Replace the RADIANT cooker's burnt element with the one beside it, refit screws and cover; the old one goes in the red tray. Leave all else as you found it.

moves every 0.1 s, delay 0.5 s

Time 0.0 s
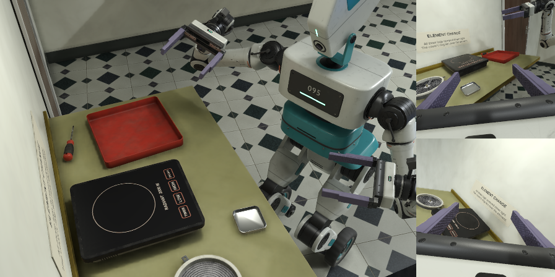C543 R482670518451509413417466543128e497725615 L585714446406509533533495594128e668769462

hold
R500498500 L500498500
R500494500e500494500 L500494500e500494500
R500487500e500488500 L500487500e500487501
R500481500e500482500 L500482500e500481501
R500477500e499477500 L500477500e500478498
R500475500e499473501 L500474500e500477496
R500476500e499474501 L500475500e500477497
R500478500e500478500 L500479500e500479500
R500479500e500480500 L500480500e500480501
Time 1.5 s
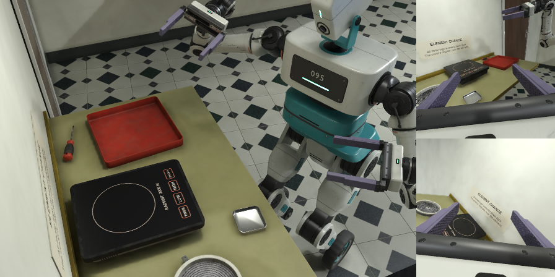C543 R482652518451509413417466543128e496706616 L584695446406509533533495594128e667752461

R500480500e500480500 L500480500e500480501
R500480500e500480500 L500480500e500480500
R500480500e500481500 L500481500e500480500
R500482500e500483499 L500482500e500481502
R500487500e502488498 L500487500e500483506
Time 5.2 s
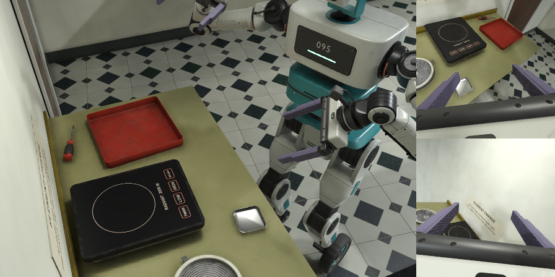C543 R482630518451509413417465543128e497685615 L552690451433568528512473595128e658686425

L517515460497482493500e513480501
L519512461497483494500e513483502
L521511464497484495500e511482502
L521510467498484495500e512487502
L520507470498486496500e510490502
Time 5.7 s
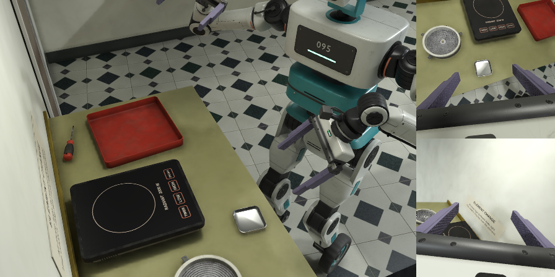C543 R482630518451509413417465543128e496685616 L556701431444583503475480595128e665671423

Re500500501 L519506474498488497500e510490503
L517506478499489498500e509492503
L514504482499491499500e507495503
L512503486499493499500e505496502
L509502490499495499500e504496502
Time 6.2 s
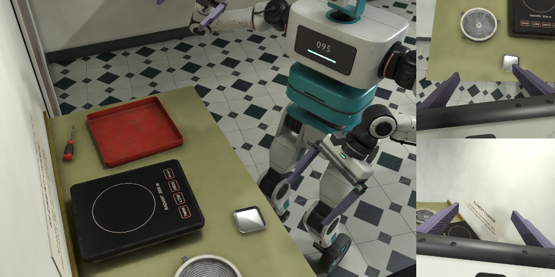C543 R482630518451509413417466543128e497685616 L567707411455588483445488583128e671663424

L505501494499497500500
hold
hold
hold
hold
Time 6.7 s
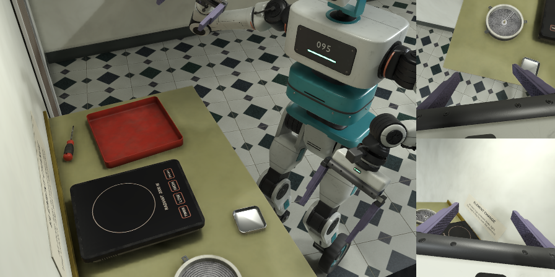C543 R482630518451509413417466543128e497685616 L575710401461588473431492572128e675660425

R500501498500500499500
R500504495500499497500
R501507491500498494500e497503492
R502509487499497491500e496504488
R502512482499496489500e496504486
R504515478500496487500
R506518474501495486500
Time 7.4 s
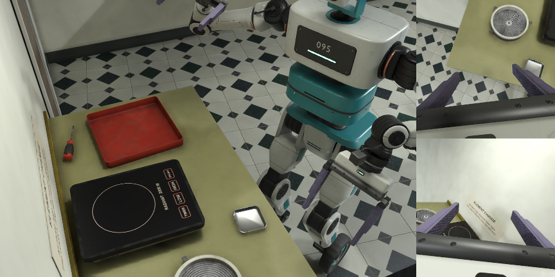C543 R482630517451510413416466543128e496685615 L575710400462588472430492571128e676660426

R509520470502495484500
R513523467502494482500
R518525464503494482500e495499475
R522527461505494482500e494494474
R525529461507495482500e494492470
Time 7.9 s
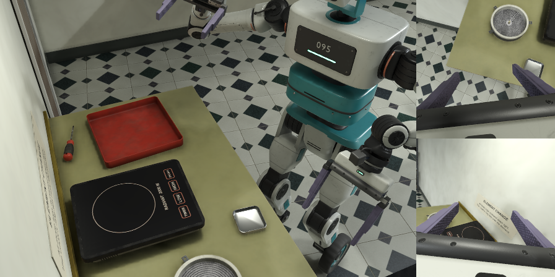C543 R484637508460518410409484538128e494686607 L575710400462588472430492571128e675660426

R529532461509495482500e495491468
R532533462510496483500e496488468
R534535464512498485500e496486468
R535537468514499487500e498484466
R533538472514500489500e500482468
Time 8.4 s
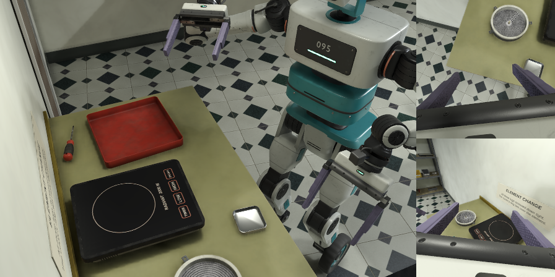C543 R493651488479535409405514528128e490685592 L575710400462588472430492571128e675660426

R530539476515502492500e500480472
R527540481515503494500e503479470
R522539485515505496500e504479472
R516538489514506499500e505477475
R510535493513507501500e506476477
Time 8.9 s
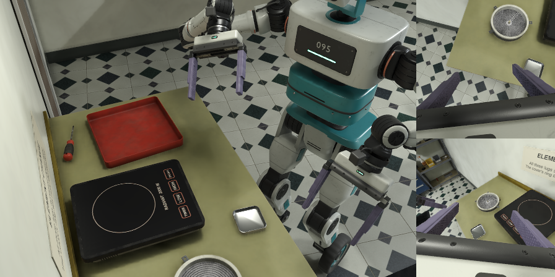C543 R510670468496558419411535530128e488677574 L575710399462588472430492571128e675660426

R504532496512508502500e507478480
R499529499511509503500e508480481
R495525501509509505500e507481485
R492521502508508505500e507483487
R491516502506507505500e506484490 L500499500
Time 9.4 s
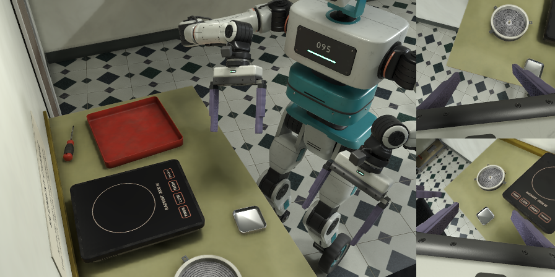C543 R522692459495579439418532547128e491664559 L575710399462588472430492571128e675660426

R491513502505506504500e506488491
R492509502503505504500e505490493
R494506502502504503500e504492495
R496504501501503502500e503495496
hold
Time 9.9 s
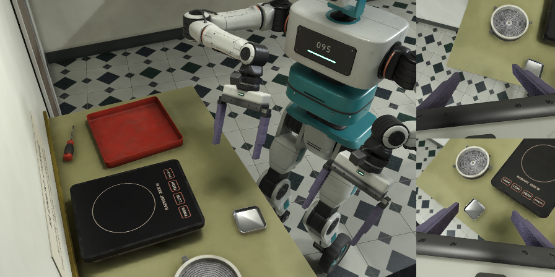C543 R520706458480588456425515565128e494654551 L575710399462588472430492571128e676660426

hold
hold
B501500498
B506500490
B515500476
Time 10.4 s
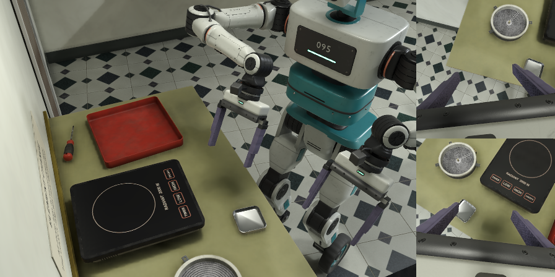C543 R517710459472588462430508571128e496651549 L576710400462588472430492571128e676660426

R498501500 L498501500 B525499462
B533498449
R498501501 L497501500 B539498439
B543498433
R499500500 L499500500 B546497430
B545497430
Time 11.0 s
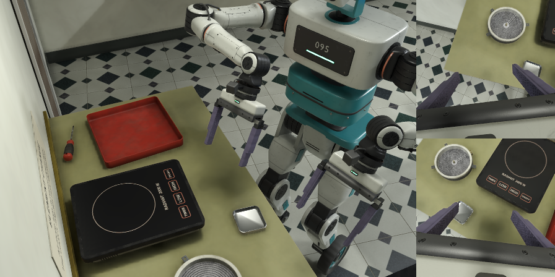C543 R510709461470588463434508574128e492651553 L565710399460588474434492575128e663660418

B542497433
L501499501500500500500 B538498440
L501499500 B532498450
B524499462
B515500476
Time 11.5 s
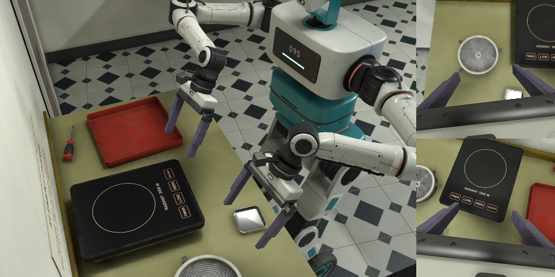C543 R472710476462588472454508588128e478651570 L511710402455588485454492588128e608660396

R502499499 L503499500 B506500490
L503499498
L502499499
hold
hold
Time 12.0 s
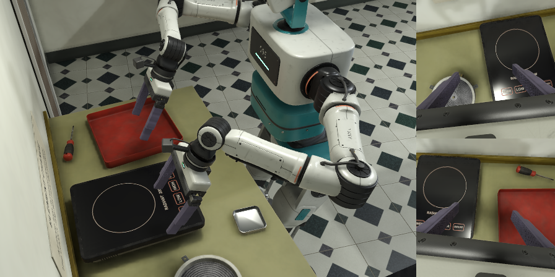C543 R447710494458588480472508596128e471651583 L470710414454588494472492596128e569660389

hold
hold
R499505494499499499500 L497505501501500500500
R497511485498497497497 L494511503503501499496
R495519474497495495500 L488521506506501498500
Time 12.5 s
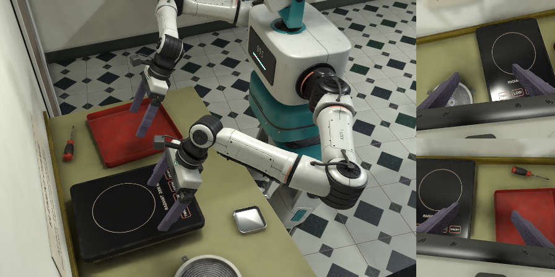C543 R446710495457588480473508596128e471651583 L469710414453588494473492596128e570660389

R494525464496493494494 L483529509509502497493
R494529459495492493500 L481534510510502497500
R493530458495492493500 L481535511510502498500
R494530461495493494500 L484533510507502498500
R496530466495494495500 L489529507505501499500
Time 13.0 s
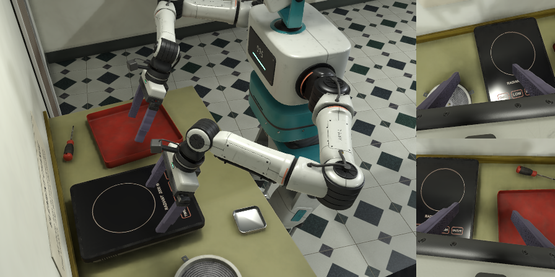C543 R445714488462589476469512594128e470655580 L467715416455589499473488596128e567661389

R497528478496496497500 L494524505
R499525488 L497520503501500500500
R501520494 L499516503
R502516497 L500513502
R500509499 L500507501
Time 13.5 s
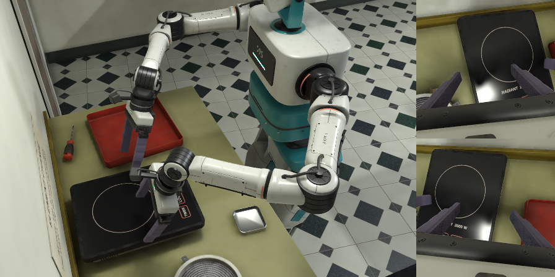C543 R441731467477591465459524588122e472667565 L458733421460590514476475594121e557668392

hold
hold
hold
R502500497 L499500504
R505501493500499499500 L498501508
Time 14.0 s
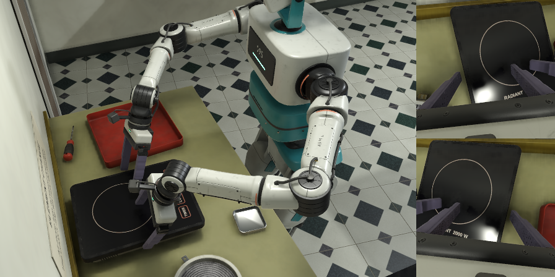C543 R442741464479590463458526587122e473673562 L457741422460590515476474593121e556671393

R507501490 L497501511499501500500
R507500490500499500500 L497500512e493497502
R510499486499498500497 L496499517501502500500e494498502
R513498482 L495498521502503501497e492500503
R516497479497497499500 L494497525503504501500e492500503
R519495476495495498500 L494496528505505502500
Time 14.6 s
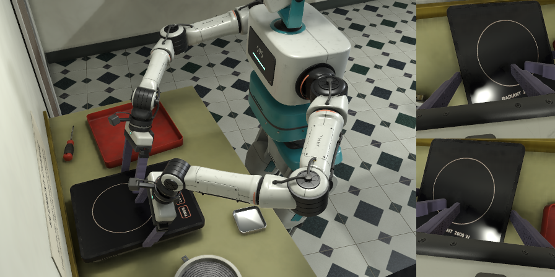C543 R443741462479591463458525587123e474673559 L456741424460591514475475594122e555671393

L494496529
R519494476492495497504
hold
L494495528508506503504
hold
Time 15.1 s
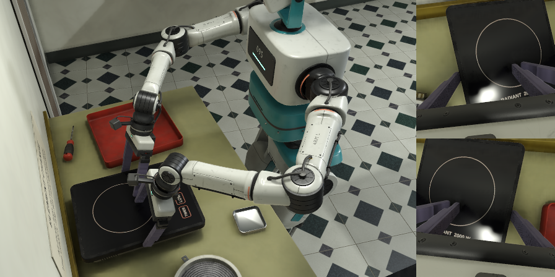C543 R443742461476592469459519589126e475672555 L456742425462592509474480595126e552670394

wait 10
R520489474491494497500 L493490531
R522485472490494497500 L492486534509506504500
R522482471 L491483534509507505490
R522480471489493496490 L491481533
R520478471 L490479532
R520478470 L489478533509507505496
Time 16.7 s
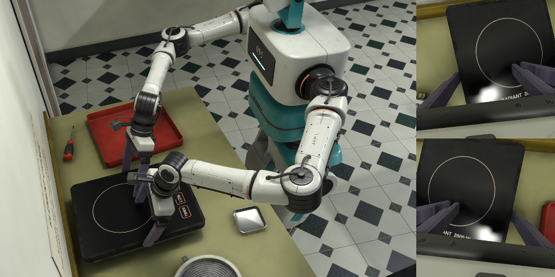C543 R443742461476592470459518589126e475672555 L456742425462592508474481595126e552669394

R522480470489493497496 L489481534
R522484470 L490485534
hold
R521492471
hold
